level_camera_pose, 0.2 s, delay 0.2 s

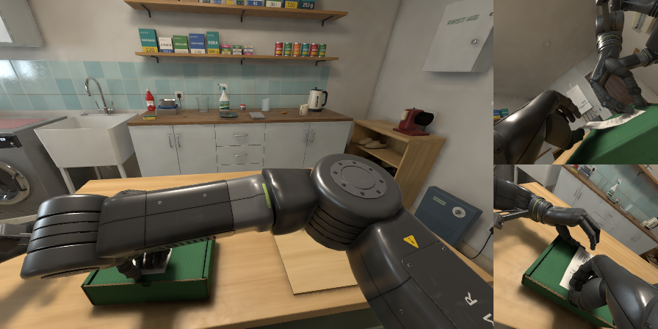R -208 351 241, -7 100 -3, -6 2 100, 6, tips 15 36 124, 21 57 125, 4 56 125, -13 58 122, -28 60 109. L -228 327 348, 91 41 7, -40 91 -3, 17, tips 15 -31 124, 21 -63 125, 4 -63 125, -13 -64 122, -28 -66 109. Base. Head -4 16. Camera 431, 1 45 90, 100 -1 0
R448588310493600497494502600006t500500500i500500500m500500500r500500500l500500500 L443582337591541507460591497017t500500500i500500500m500500500r500500500l500500500 B500500500 E500500

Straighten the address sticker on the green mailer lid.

R448589310493600496494503600012i500504501m500508504l500501500 L430579335590540519460591491017i500499500m500501500
